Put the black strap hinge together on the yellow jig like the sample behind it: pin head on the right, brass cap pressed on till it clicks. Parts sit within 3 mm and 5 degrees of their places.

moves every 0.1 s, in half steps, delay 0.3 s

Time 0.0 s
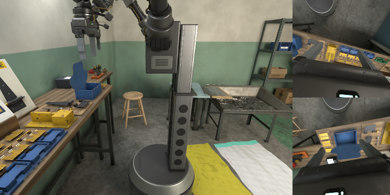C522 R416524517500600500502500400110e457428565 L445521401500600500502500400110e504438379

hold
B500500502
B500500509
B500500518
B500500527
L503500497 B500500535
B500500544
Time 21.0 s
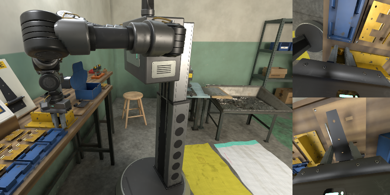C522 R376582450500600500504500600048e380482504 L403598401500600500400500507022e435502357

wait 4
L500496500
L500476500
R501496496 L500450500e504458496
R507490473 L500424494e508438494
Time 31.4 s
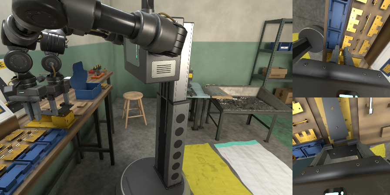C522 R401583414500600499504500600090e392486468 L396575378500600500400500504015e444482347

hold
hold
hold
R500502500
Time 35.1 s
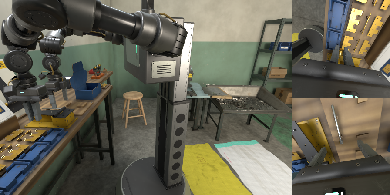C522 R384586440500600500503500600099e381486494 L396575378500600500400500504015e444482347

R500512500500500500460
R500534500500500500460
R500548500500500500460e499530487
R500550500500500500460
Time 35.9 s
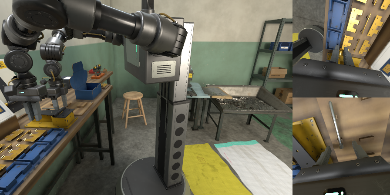C522 R384595441500600500503500600060e381491492 L396575378500600500400500504015e444482347

hold
hold
hold
R500500500500500500472
hold
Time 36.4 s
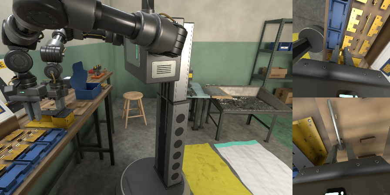C522 R384597440500600500503500600028e381493491 L396575378500600500400500504015e444482347

hold
hold
hold
hold
hold
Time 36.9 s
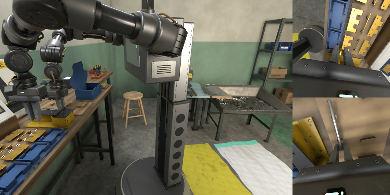C522 R384597440500600500503500600015e381493491 L396575378500600500400500504015e444482347

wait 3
R501488501500498500500
R506466506500494500500
R511458511500480500500
R517466520500462500500
R524482527500446500500
R526490528500440500500
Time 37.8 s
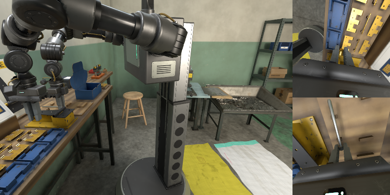C522 R385593441500600500500500600014e381491492 L396575378500600500400500504015e444482347

R526492528500440500500e500478517
R527492530500442500500e503476511
R528492528500440500500 L501504507
R526492525500440500500 L501512518
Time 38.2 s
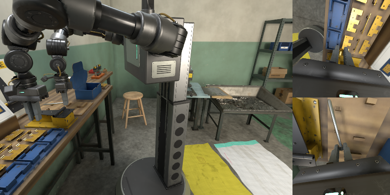C522 R389589446499600500464500593014e380486496 L396575378500600500400500504015e444482347

R521494521501440499500 L502518527
R516496518501440499500 L500520531
R513498513500440500500 L500520531
R511498508500440500500 L502518530
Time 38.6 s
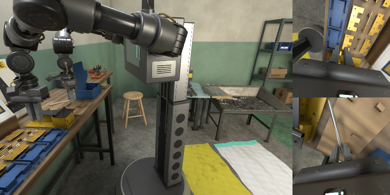C522 R395588451499600500429500571014e381482499 L396577380500600500400500504015e443483348

R511500506500442500500e504488496 L502512521
R511500506500442500500
R509500506500450500500 L501502501
R507498504499462499500
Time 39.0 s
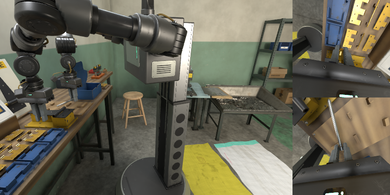C522 R397587454500600500407500536014e381480500 L396581386500600500400500504015e441486351

R503498503499478499500
R501498501500490500500
hold
hold
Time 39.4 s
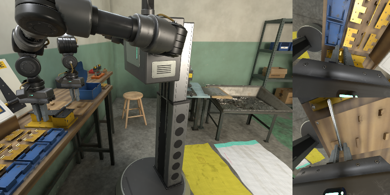C522 R399587455500600499400500505014e382479499 L396581387500600500400500504015e440487352

R500500500
R500500500
R499500496
R499498490
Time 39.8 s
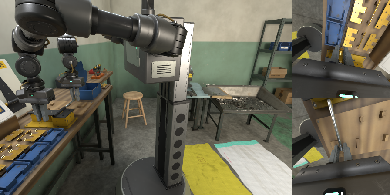C522 R399587455500600500400500503014e382479499 L396581387500600500400500504015e440487352

R500498486
R501500484
R500500486
R499500487
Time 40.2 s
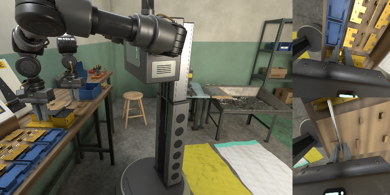C522 R399587453500600500400500503014e382479499 L396581387500600500400500504015e440487352

R500498492
hold
hold
hold
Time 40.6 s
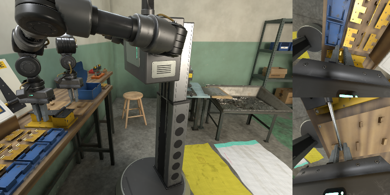C522 R399587451500600500400500503014e382479496 L396581387500600500400500504015e440487352

R500500483
R500500463
R500500446
R500500441
R498500439499500501500
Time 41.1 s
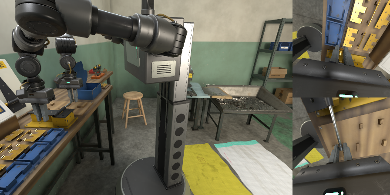C522 R399587449500600500400500503014e382479495 L396581387500600500400500504015e440487352

R498500442e518500453
R498498451
R498498459
R498500467
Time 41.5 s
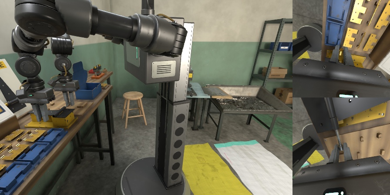C522 R398587437500600500400500503014e385481486 L396581386500600500400500504015e440487352

R498500473
R500498483
hold
hold
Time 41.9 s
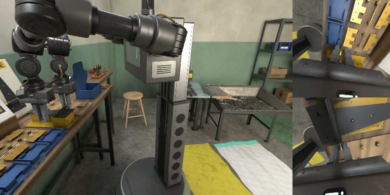C522 R398587429500600500400500503014e388481479 L396581387500600500400500504015e440487352

hold
R500500500500500500510
R500500500500500500507
hold
hold
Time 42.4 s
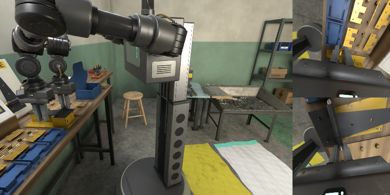C522 R398587428500600499400500503014e389481477 L396581387500600500400500504015e440487352

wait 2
R500500503497500500500
R500500506489500500500
R501500510479500502500 L500504506
R500498517472500500500 L501510516
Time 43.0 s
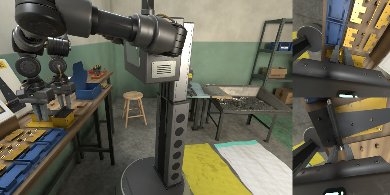C522 R398587428500600499400500503021e389481477 L396581387500600500400500504015e440487352

R501498518467500499500 L500516523
R500498517466502500500 L502518524
R500498514470502502500 L500516523
R501496510479500502500 L502514521
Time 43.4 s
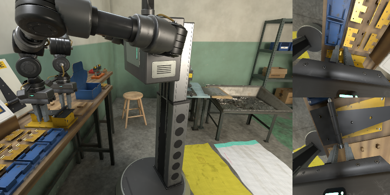C522 R398587429499599487400499503021e384482486 L396582388500600500400500504015e440487352

R503498506486500500500 L502512521
L502508521
L500504517
hold
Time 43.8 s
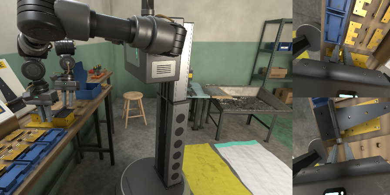C522 R398587432498595468400499504021e379486501 L396585392500600500400500504015e438490355

hold
hold
R500500500500500500478
hold
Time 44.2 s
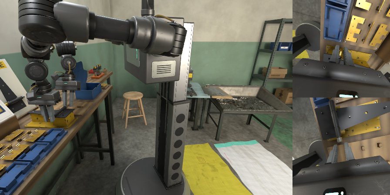C522 R398587432499594465400500504021e379487504 L396587395500600500400500504015e436491357

hold
hold
hold
hold
hold
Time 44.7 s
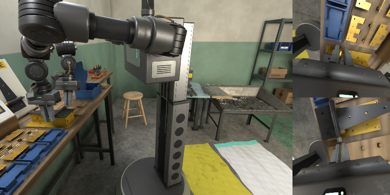C522 R398587432499594465400500504000e379487504 L396587395500600500400500504015e437491357

hold
R501498499 L501500501
R500500494 L501500507
R500500492 L501500510
R500500492 L500498511
R500498494 L500498511
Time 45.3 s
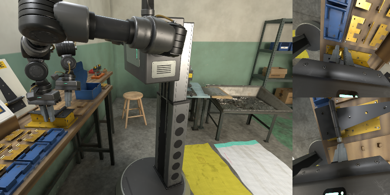C522 R398587432499594465400500504000e379487504 L397587395500600500400500504015e437491357

L501500513
R500500497 L501500510
hold
hold
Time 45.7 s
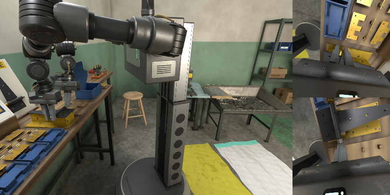C522 R398587431499594465400500504000e379487503 L397586398500600500400500504015e436491358

hold
L501500504
R499500496 L500500508
R500498492 L500500511
R500498489 L500498514
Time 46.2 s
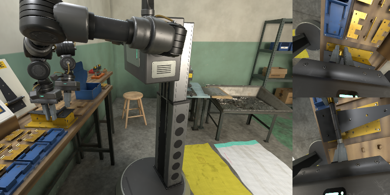C522 R398587431499594465400500504000e379487502 L397587398500600500400500504015e436491359

R501498487
L501500516
Le497494508
hold
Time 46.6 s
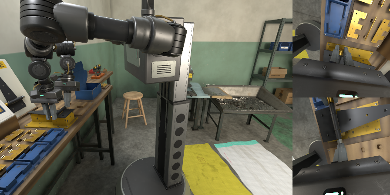C522 R398587431499594467400500504000e379487502 L397586399500600499400500503015e435491360

hold
hold
R501496493 L501500507
R501496499 L500500500
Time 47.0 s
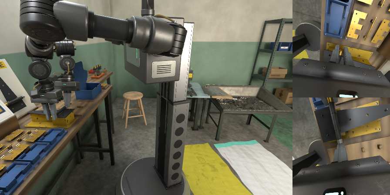C522 R398587431499594467400500504000e379487501 L397586399500600498400500503015e435490361

R500498503 L500500494
R501500507 L500498492
L500498492
R500500503
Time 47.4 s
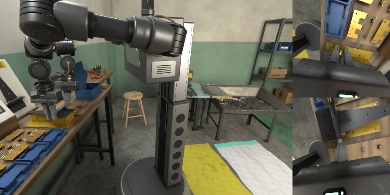C522 R398587431499594466400500504000e379487502 L397587399500600500400500504015e435490360

hold
R500500500
hold
R500500500500500500540 L500500494497500500525
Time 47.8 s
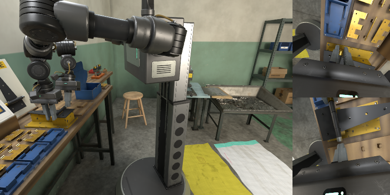C522 R398587432499594465400500504000e379487503 L397587399500600501400500504015e436490359

hold
hold
hold
hold
hold
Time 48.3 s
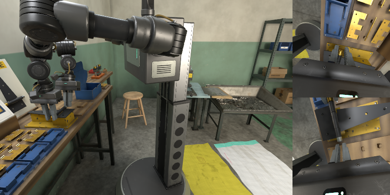C522 R398587432499594465400500504016e379487504 L397587398500600500400500504026e436490359

L500498500
hold
R501488507 L500492489
R503470517e504468516 L500480469
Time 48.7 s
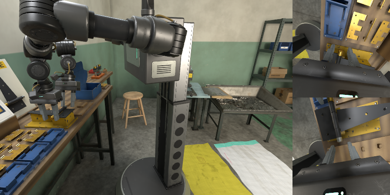C522 R398587432499594465400500504040e379487503 L397587398500600500400500504040e436490359

R506452531 L503462452
R513442541 L508450443
R517436551 L512440436
R521428558 L519428429
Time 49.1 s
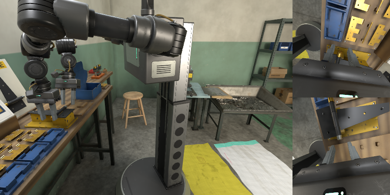C522 R398583434499594465400500504040e379485505 L396584394500600499400500504040e437489357

R521434555 L518430433
R519448544 L517444449
R513468527 L510466467
R504488513 L504484484
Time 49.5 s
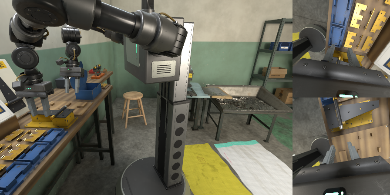C522 R402570444498594465400500504040e381474515 L399571381500600500400500504040e444481348

L499496496
hold
R500500500
hold
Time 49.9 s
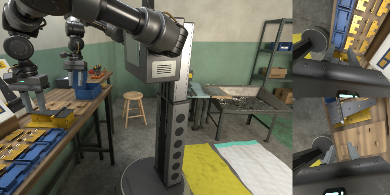C522 R404564449498594465400500504040e383468522 L401565375500600500400500504040e449476343

hold
hold
hold
hold
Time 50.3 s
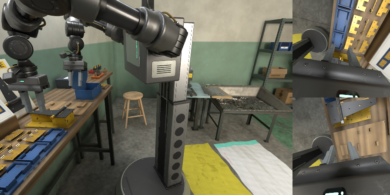C522 R404564449499594465400500504040e383468522 L401565375500600499400500504040e449476343

hold
hold
hold
hold
hold
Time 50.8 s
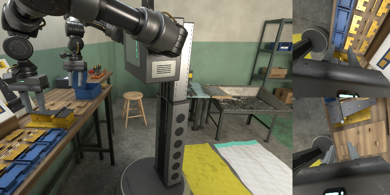C522 R404564449499594465400500504040e383468522 L401565375500600499400500504040e449476343

hold
hold
hold
hold
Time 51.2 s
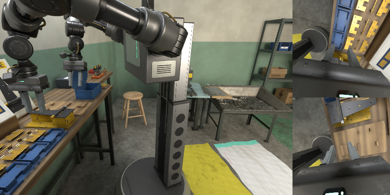C522 R404564449499594465400500504040e383468522 L401565375500600499400500504040e449476343

done
